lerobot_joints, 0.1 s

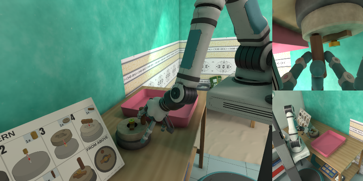R joints -70 28 132 86 -48 -51, 383 354 123, 79 0 -62, 55 45 70, 83, tips 0 -108 135, 112 -36 129, 12 15 152, 12 -17 93, -18 -5 151. Torso joints 667. Base. Camera -72 804 489, 69 -63 -34, -70 -71 -10
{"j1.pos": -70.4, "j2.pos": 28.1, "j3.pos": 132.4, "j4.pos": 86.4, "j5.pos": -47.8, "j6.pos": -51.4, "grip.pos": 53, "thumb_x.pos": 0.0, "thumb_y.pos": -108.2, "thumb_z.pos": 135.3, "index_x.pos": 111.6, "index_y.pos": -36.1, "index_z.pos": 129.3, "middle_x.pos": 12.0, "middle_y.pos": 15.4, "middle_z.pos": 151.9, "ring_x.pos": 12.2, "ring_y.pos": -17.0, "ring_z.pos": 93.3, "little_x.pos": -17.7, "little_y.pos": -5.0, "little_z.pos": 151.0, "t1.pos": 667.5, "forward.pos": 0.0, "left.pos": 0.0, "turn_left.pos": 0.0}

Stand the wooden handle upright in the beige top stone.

{"j1.pos": -70.4, "j2.pos": 29.1, "j3.pos": 132.2, "j4.pos": 85.6, "j5.pos": -47.8, "j6.pos": -50.4, "grip.pos": 43, "thumb_x.pos": 0.0, "thumb_y.pos": -108.2, "thumb_z.pos": 135.3, "index_x.pos": 111.4, "index_y.pos": -36.3, "index_z.pos": 129.5, "middle_x.pos": 3.4, "middle_y.pos": 7.5, "middle_z.pos": 147.3, "ring_x.pos": 12.4, "ring_y.pos": -17.0, "ring_z.pos": 93.0, "little_x.pos": -9.2, "little_y.pos": 0.8, "little_z.pos": 146.8, "t1.pos": 667.5, "forward.pos": 0.1, "left.pos": 0.2, "turn_left.pos": 0.0}
